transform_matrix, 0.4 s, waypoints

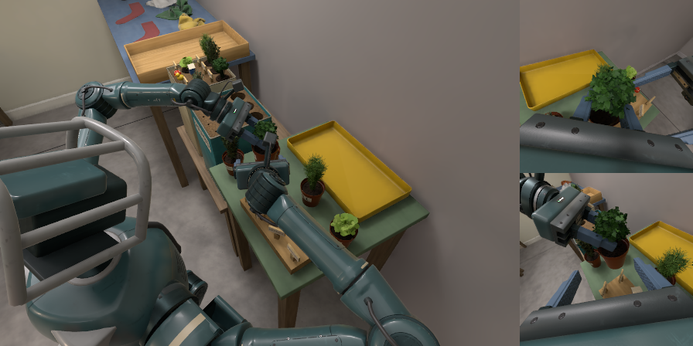R 425 -38 237, 60 62 -51, 72 -69 0, 95. L 497 3 241, 35 -77 -54, -91 -42 0, 40. Base. Camera 61 -384 770, 48 46 -75, 65 -76 -5
right matrix: 0.356 0.720 0.596 0.425 0.364 -0.694 0.621 -0.038 0.861 -0.004 -0.509 0.237; gripper: 0.095
left matrix: 0.228 -0.907 0.353 0.497 -0.485 -0.420 -0.767 0.003 0.844 0.004 -0.536 0.241; gripper: 0.040
base: 0.000 0.000 0.000

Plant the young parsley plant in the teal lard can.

right matrix: 0.356 0.719 0.596 0.426 0.354 -0.695 0.626 -0.035 0.865 -0.012 -0.502 0.236; gripper: 0.094
left matrix: 0.152 -0.958 0.244 0.480 -0.513 -0.288 -0.809 0.008 0.845 -0.002 -0.535 0.247; gripper: 0.037
